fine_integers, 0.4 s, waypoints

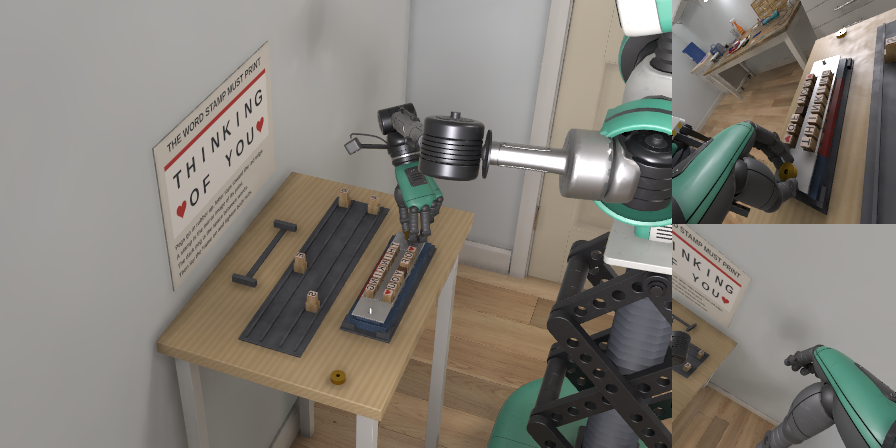R 442 -179 1278, 0 0 -100, 100 0 0, 96, tips 15 -12 123, 21 106 124, 4 106 125, -13 107 122, -28 104 102. L 429 112 888, -2 2 -100, 70 -71 -3, 17, tips 16 -31 124, 23 -63 125, 6 -63 125, -10 -43 56, -22 -42 51. Base. Camera 45 1426 1939, 30 -74 -60, -92 -38 0
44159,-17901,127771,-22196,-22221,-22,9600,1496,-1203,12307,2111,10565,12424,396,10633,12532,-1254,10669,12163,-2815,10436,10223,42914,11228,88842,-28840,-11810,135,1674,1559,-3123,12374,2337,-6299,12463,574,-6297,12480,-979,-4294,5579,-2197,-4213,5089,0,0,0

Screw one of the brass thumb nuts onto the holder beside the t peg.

44161,-17886,127766,-22197,-22221,-24,9600,1492,-1200,12307,2112,10562,12425,393,10631,12533,-1256,10666,12164,-2816,10434,10224,42888,11328,88909,-28758,-11777,137,350,1500,-3251,12401,2358,-6174,12463,570,-6185,12512,-988,-4315,5558,-2165,-4218,5101,-17,4,0
